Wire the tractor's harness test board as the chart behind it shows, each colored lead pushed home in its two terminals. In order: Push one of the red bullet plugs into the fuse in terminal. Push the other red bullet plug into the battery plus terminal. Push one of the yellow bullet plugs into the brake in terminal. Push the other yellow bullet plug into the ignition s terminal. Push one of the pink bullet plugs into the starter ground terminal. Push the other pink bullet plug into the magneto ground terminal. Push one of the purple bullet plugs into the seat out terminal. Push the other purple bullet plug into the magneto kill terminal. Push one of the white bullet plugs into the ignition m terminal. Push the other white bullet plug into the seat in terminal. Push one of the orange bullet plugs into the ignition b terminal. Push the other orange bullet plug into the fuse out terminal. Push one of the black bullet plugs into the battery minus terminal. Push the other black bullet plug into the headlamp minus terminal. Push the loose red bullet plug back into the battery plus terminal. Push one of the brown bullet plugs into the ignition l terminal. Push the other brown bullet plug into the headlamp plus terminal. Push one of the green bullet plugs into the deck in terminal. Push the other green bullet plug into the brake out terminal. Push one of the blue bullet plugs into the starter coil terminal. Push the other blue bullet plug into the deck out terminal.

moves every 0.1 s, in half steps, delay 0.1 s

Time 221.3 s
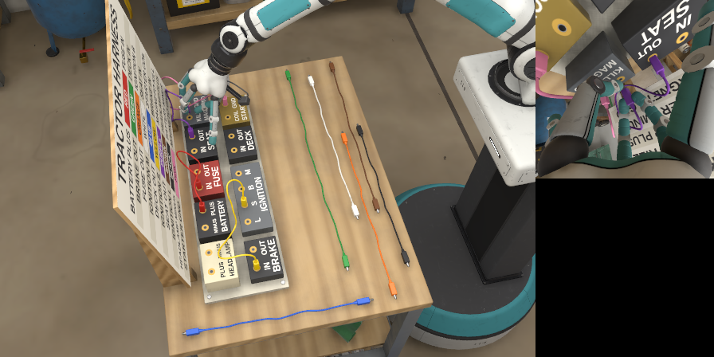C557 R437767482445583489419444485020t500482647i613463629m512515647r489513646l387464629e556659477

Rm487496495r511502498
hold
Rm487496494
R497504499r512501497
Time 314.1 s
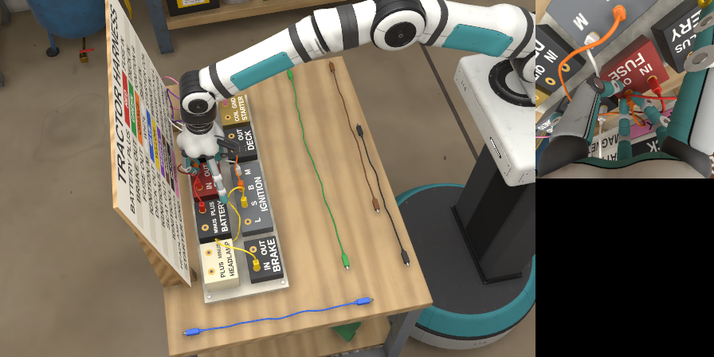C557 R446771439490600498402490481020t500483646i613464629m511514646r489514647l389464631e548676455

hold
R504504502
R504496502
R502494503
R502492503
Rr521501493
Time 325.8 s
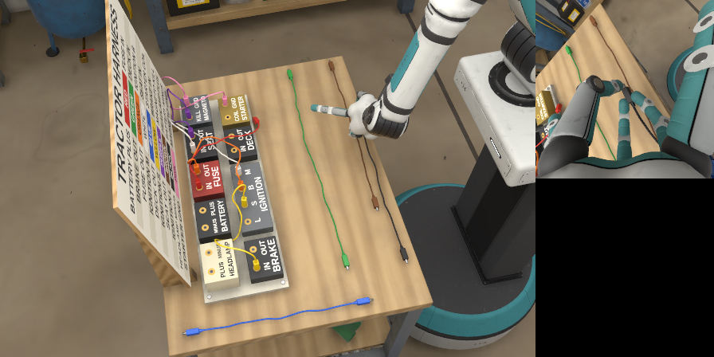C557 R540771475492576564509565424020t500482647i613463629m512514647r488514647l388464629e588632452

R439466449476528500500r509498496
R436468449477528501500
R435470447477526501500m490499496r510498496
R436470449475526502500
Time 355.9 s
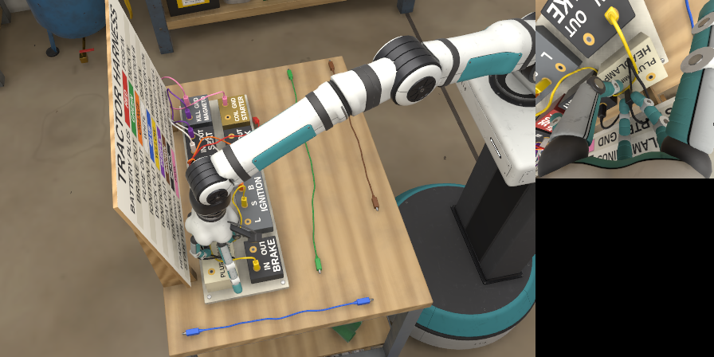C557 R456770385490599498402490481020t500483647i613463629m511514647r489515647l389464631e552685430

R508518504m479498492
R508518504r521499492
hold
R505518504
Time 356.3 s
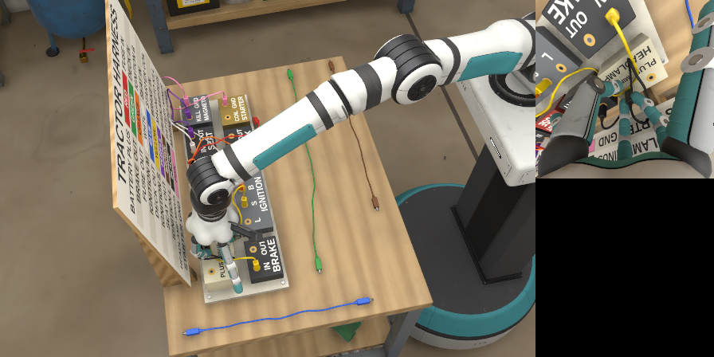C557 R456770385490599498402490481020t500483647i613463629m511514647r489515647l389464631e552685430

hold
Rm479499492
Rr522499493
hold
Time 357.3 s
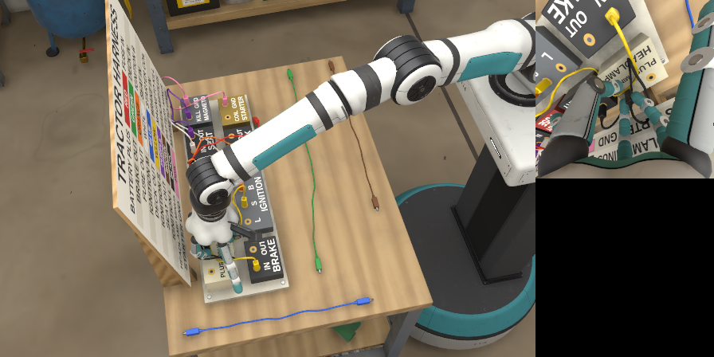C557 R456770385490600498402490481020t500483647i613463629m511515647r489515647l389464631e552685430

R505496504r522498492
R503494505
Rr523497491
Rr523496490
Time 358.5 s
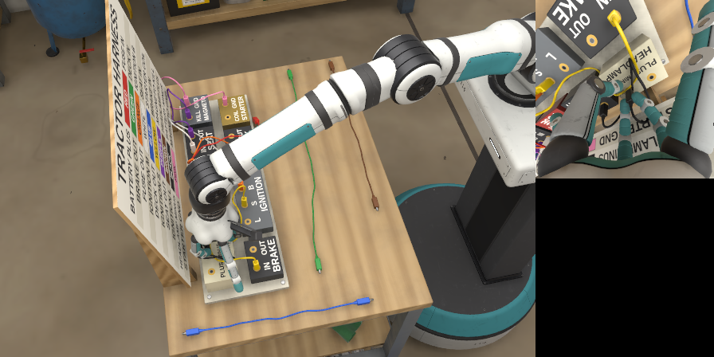C557 R457769386491600498402491481022t500483647i613463629m511516648r489516648l389464631e552684430

Rm477494488
Rm477494488r522492487
R504496502
Rm477493488
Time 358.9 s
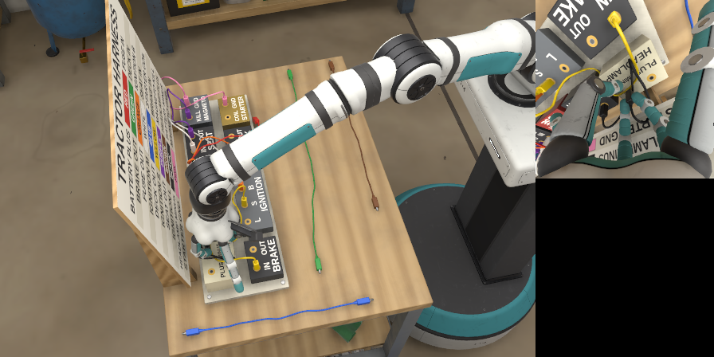C557 R457769385491600498402491481021t500483647i613463629m511516647r489516647l389464631e552684430

R504500502
R504502502r523492487
R504504502m477493488r523492487
R504506502r523491487
R504508502m477493488
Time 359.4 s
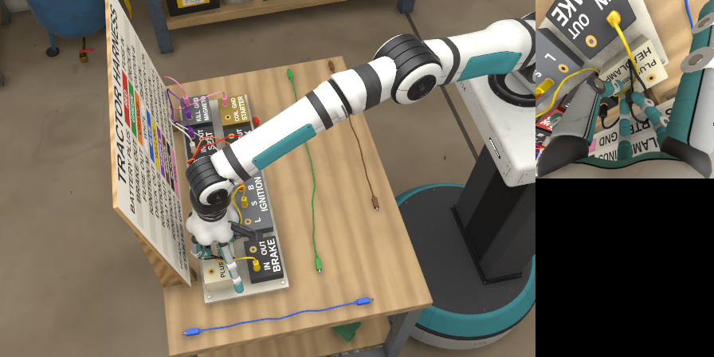C557 R457769385491600498402491481020t500483647i613463629m511515647r489515646l389464631e552684430

hold
hold
R513508505t500498500m478496489r522494488
R519508507t500494500m480499490r520498489
R519508507t500491500m483503490r518501490
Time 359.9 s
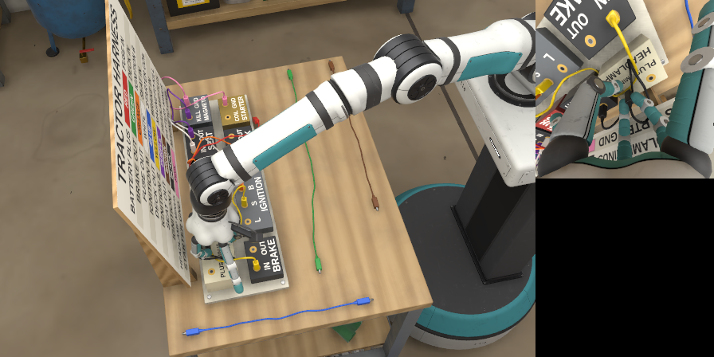C557 R457770385490600498402490481021t500482647i613463629m511515646r489515646l389464631e553682430

R518508505t500489500m486505491r515504491
R516508506t500489500m490507492r512506492
R513506505t500489500m493509493r508508493
R512504504t500491500m493509494r507508494
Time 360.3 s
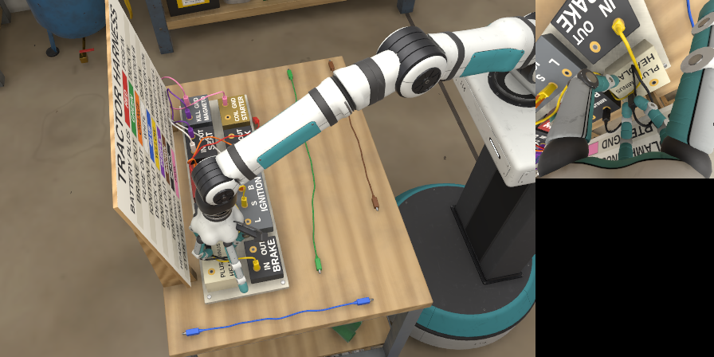C557 R459770386491600498402490481042t500469647i613463629m512526644r488525644l389464631e554679431

R512502504t500495500m494508496r504506496
R509500503m495506499r503504499
R509500503m497504500r502501500
R511500505m498502502r501500502l498499498
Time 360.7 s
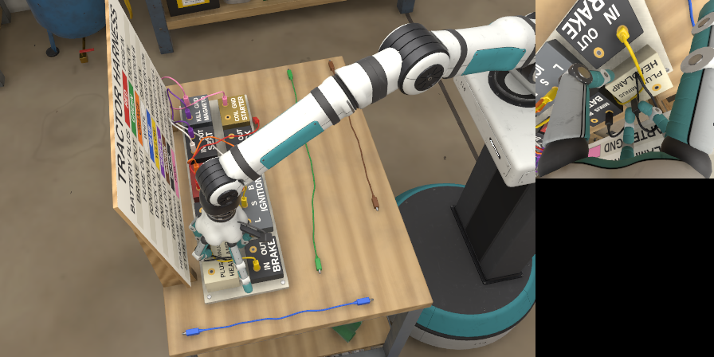C557 R461771386491600498402491481058t500462647i613463629m511535641r487534642l389464631e554678431

R511500505m500500502r500498502
R508502504m501499503r499497502
Rm502497502r498497502
Rm503497502r497497502
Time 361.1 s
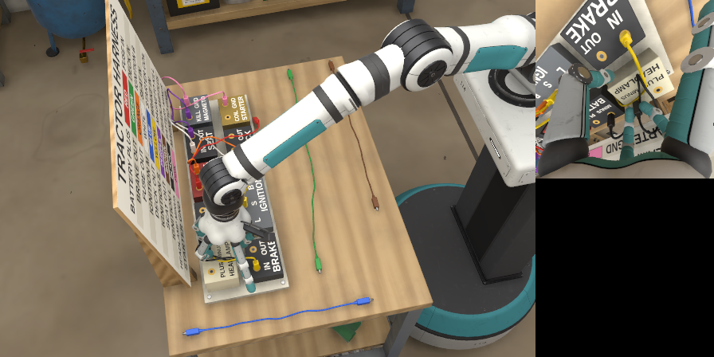C557 R463772386491600498402491481060t500462647i613463629m513537644r486534644l387463629e555676431

Rm505496502r494498502
R505494504m507495502r494498502
R507488503m507495501r495499501
R507476503m506496500
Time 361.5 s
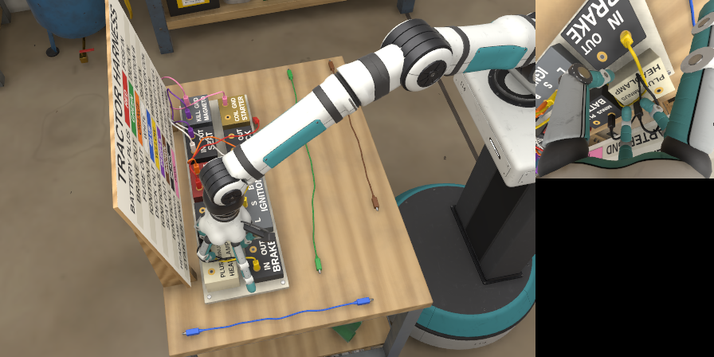C557 R463771387492600498402491481059t500462647i613463629m519532647r479531647l387463629e555675431

R504468502m504497500
R502478503m503499500
R502492503m500501500
Rm499502500
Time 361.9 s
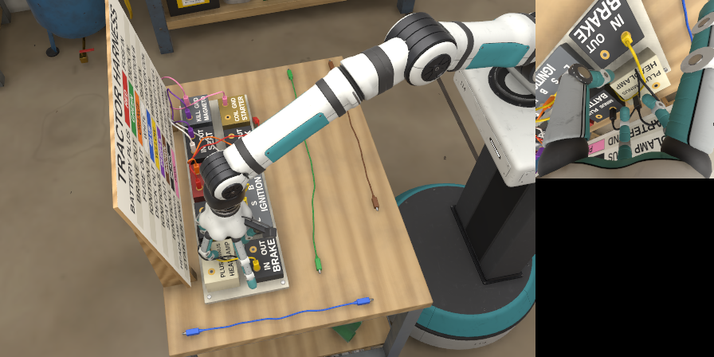C557 R464767387492600498402491481060t500462647i613463629m523529647r478531647l387463629e556673431

hold
hold
R496494501t500502500m499499500r501498500
R490490500t500506500m497496500r503495500
R488490501
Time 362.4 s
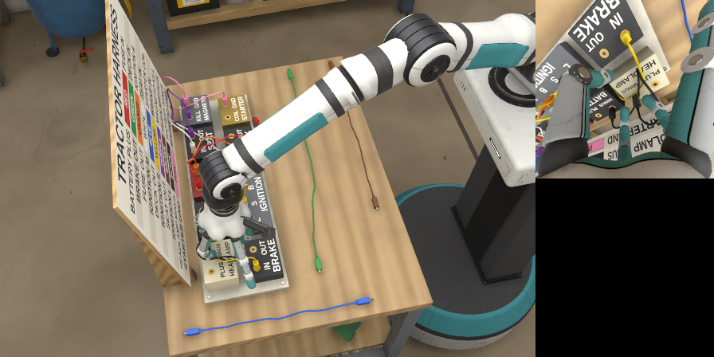C557 R462766386491600498402491481056t500464647i613463629m522530647r479529647l387463629e556675431

R488492501t500506500m497496500r504495500
R488492501t500506500m497495500r504495500
R488492501t500506500m497496500r504495500
R488494501t500506500m497495500r504495500
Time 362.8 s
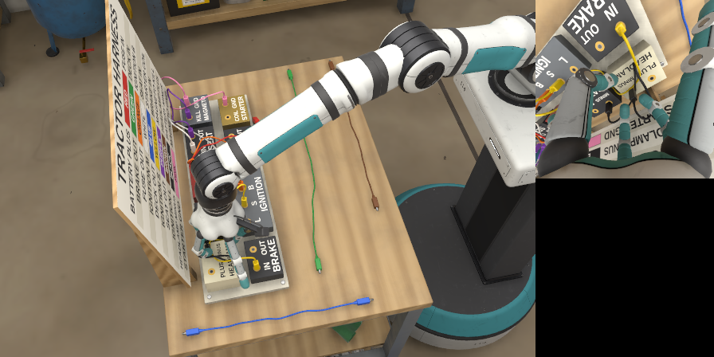C557 R459765386492600498402491481041t500473647i613463629m518524647r483523647l387463629e554679431

R488496501t500506500m496495500r504495500
R490498500t500506500r504495500
R490498500t500506500m496495500r504495500
R488498501t500506500m496495500r504495500
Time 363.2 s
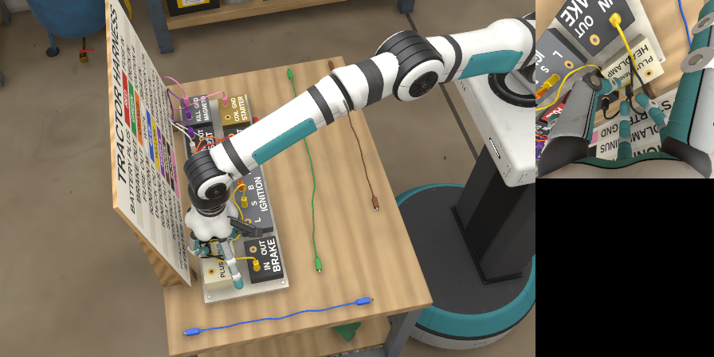C557 R456765385492600498402492481029t500479647i613463629m514520647r487518647l387463629e552684430

R487498499t500506500m496495500r504495500
R488498501t500506499m496495499r504494499
R491498501t500506499m496495499r504494499
R496498501t500505500m496495500r504495500
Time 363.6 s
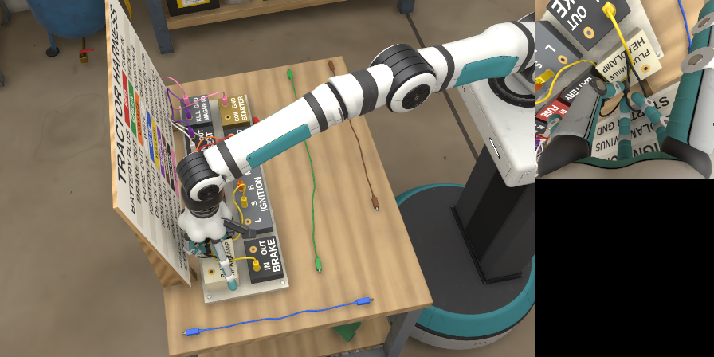C557 R453765385492600498402492481012t500488646i613463629m509513646r492511647l387463629e550691430

R501498502m497496500r502496500
Rm497496500
Rt500505497i499500501m497496497r503495497l501500501
R502500503t500501500i500499500m498498500r501500500
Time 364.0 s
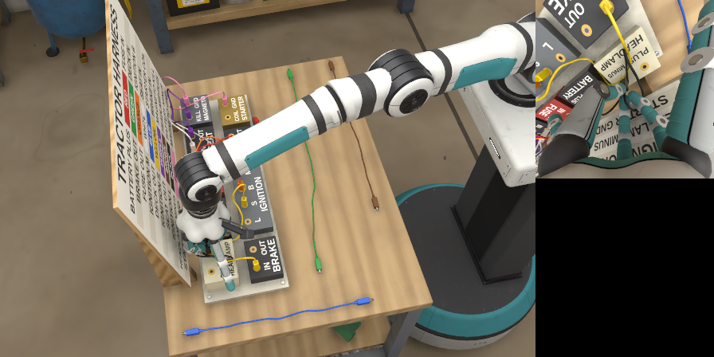C557 R453765385492600498402491481005t500490646i613463629m507509647r493508647l387463629e550693430

R502504503i499500500r501500500
R505506504t500499501r501501500
R505508504i500500499
R504510502i504499496m499499499
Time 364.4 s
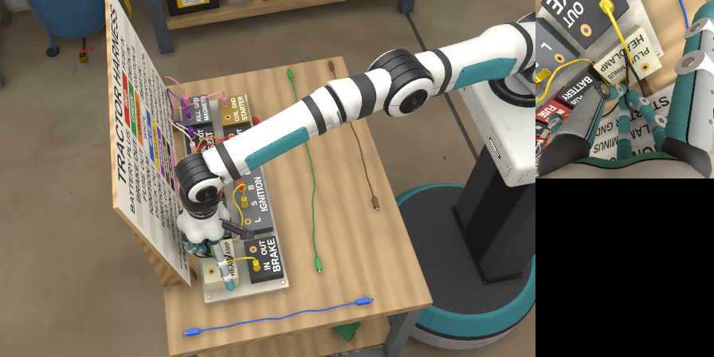C557 R453766385491600498402491481005t500490647i609464633m507509647r493508647l388463630e550693430

R504512502i504499496m499499499l500500499
R505514504
R507516503i504499496m498499499l499500499
R507516503t500499500i504499496r502501500l496499496
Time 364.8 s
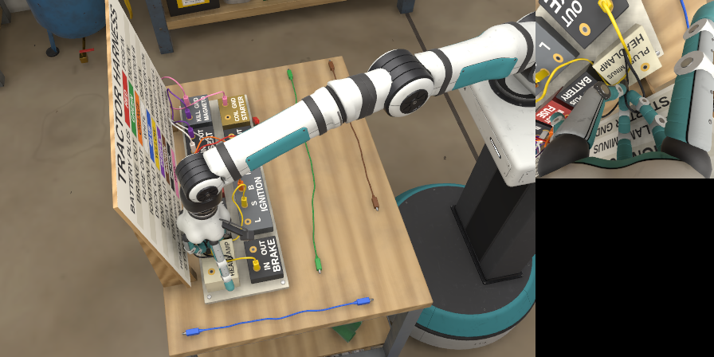C557 R452766385491600498402490481005t500490647i610464632m507508647r493508646l390464632e550693430

R508516504l496499496
R509516503m497499499
R509516503
hold
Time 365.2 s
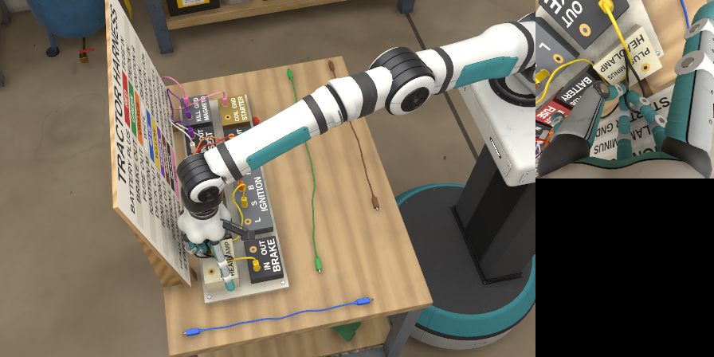C557 R453766385490599498402490481005t500490647i610464632m507508647r493508646l390464632e550691430

Rl496499496
Rm497499499r503501501
hold
Rm496499499
Rl497499497
Rt500498500m498501499r501503501
R507510503t500494500m501504499r498507501
R506504501t500489500m504508499r495511501l498499498
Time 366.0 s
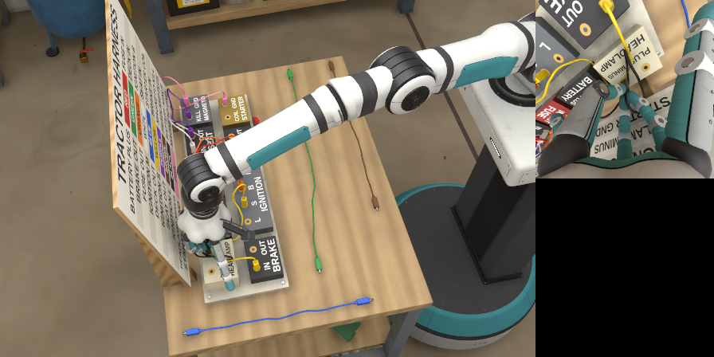C557 R453766385491600498402491481009t500486647i610464632m506511646r494510646l388464630e550692430

R506498501t500489500m507511499r492515501
R504492502t500490500m510513499r489517500
R502488503t500492500m509511501r491511500
R505490504m506506501r495503500
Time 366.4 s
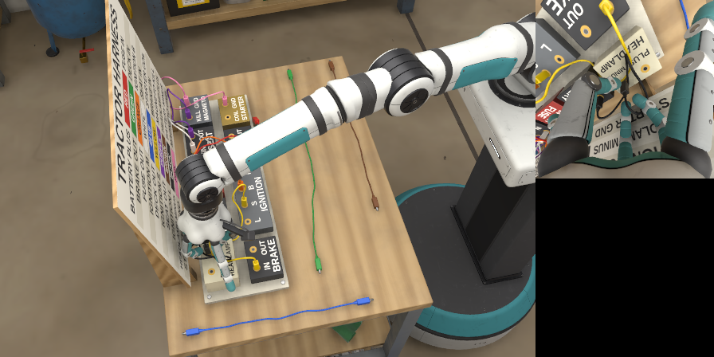C557 R453765385491600498402491481037t500475647i610464632m514522645r485524646l387463629e550692430

R505494504m504503502
R505494504r500497500
R507494503
R507494503m500500501
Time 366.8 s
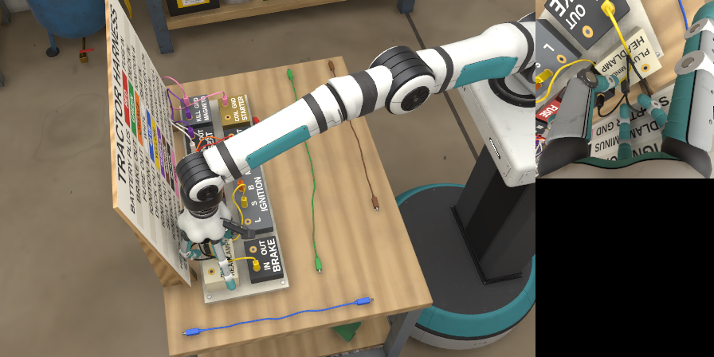C557 R453765385491600498402491481042t500472647i610464631m518524647r483523646l387463629e551690430

R508494504m499499500
Rm499498500
R505494504
R507496503
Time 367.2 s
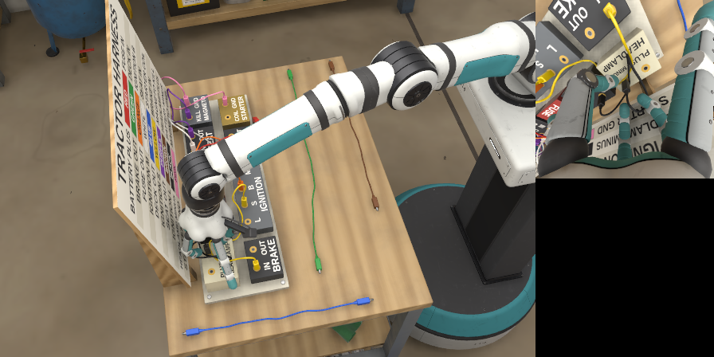C557 R454764385492600498402491481040t500472647i610464631m517523647r483523646l387463629e551688430

hold
hold
R503498505
hold
hold
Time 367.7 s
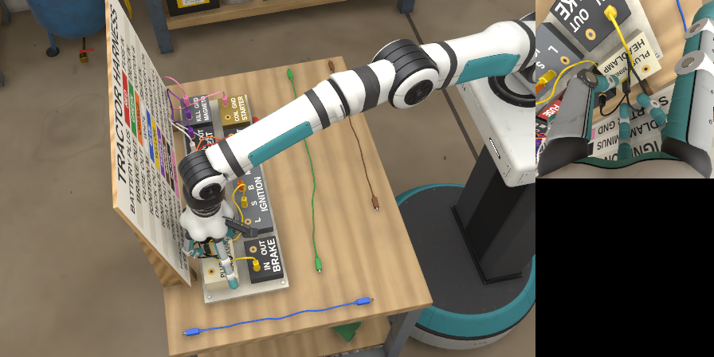C557 R455764385491600498402491481040t500472647i610464631m517523647r483523646l387463629e551687430

hold
hold
hold
R504498502
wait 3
R503476505499500506500t500503500i502499498m498497500r502498500
R507452507498500511500t500505500m497496500r503497500
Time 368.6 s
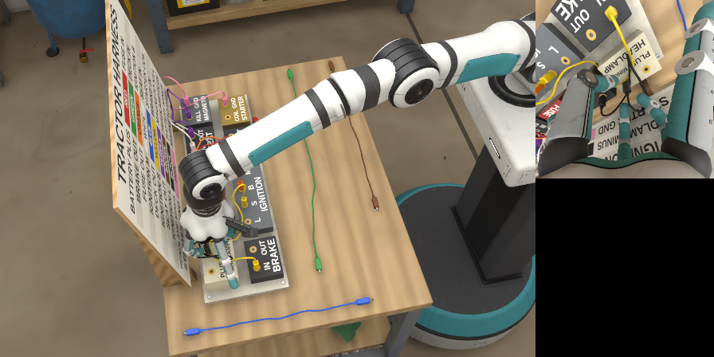C557 R455761385489599498403489481038t500473647i610464632m516522647r484522646l387463629e552684430

R512430514497500514500t500505500m497496500r503497500
R516426523498500511500t500505500m497496500r503496500
R525436541497500507500r503496500
R534456557t500507497i501500499m496494497r503495498l502501501
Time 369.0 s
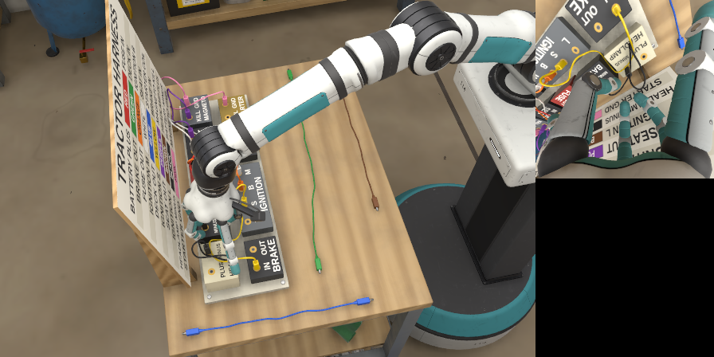C557 R458748390482598496404482481028t500479647i610464631m513518647r487518647l387463629e560664435

R540484567501500497500t500501500i502499498m499499500r500499500l501500500
R541510569503500493500i503499497r500499500
R538534564502500489500l496499496
R531550554503500483500r500500501l496499496
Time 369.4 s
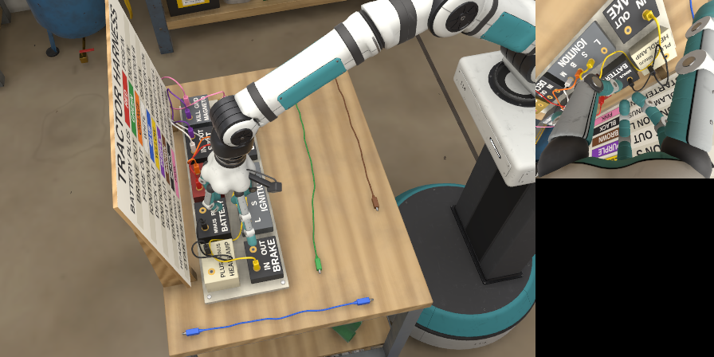C557 R466750404486599497403486481024t500480646i611464631m512516647r488516646l391464633e565653442

R521558539504500481500
R513560523504500478500l496499496
R505546511505500479500l496499496
R503530505504500485500
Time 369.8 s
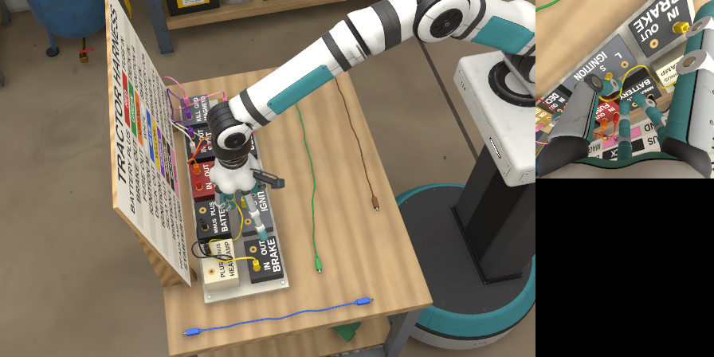C557 R470762410502600500402502480025t500480647i611464631m512516647r488516647l390464632e558662442

R502530503502500492500
R502538503
R502540503
R501534502
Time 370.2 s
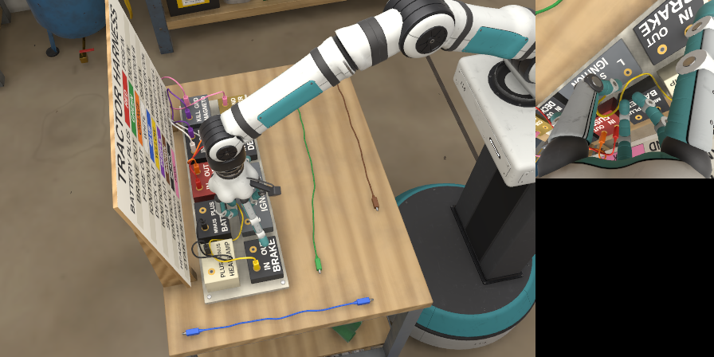C557 R470771410505600501402506481025t500480647i611464631m512516647r488516647l390464632e555667441

R503528501
R501520502
R502514503
R502508503
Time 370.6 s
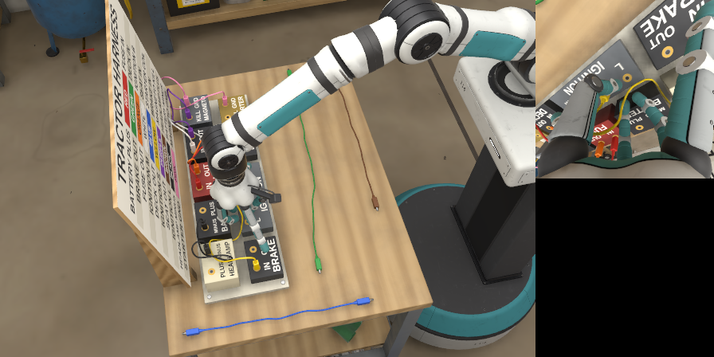C557 R470775410505600501402505481025t500480647i611464631m512516647r488516647l390464632e554670440

hold
R501500502
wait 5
R501498502
hold
Rr501501499
hold
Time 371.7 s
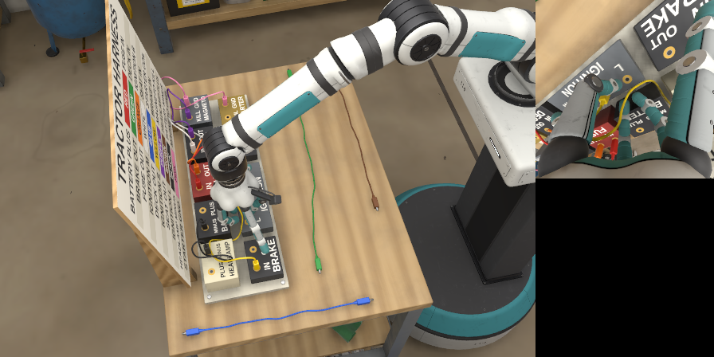C557 R470776410505600501402505481024t500480647i611464631m512516647r489516646l390464632e554670440

Rm500501499
Rt500503500i502500498m498497500r502498501l497499497
Rt500505500m497496500
Rr502497500
Rt500505500m497496500r503495500
Rt500505500m497496500r503495500
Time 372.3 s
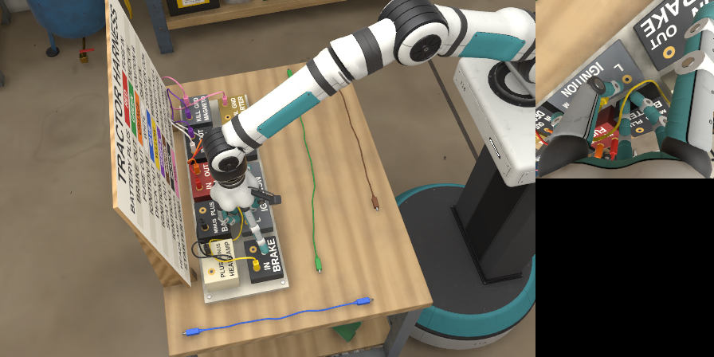C557 R470776410505600501402505481016t500485647i610465632m509513647r490514647l390464632e554670440

Rt500505500m497496500
Rt500505500m497495500r503495500
Rt500505500m496495500r504495500
Rt500505500m496495501r504495499
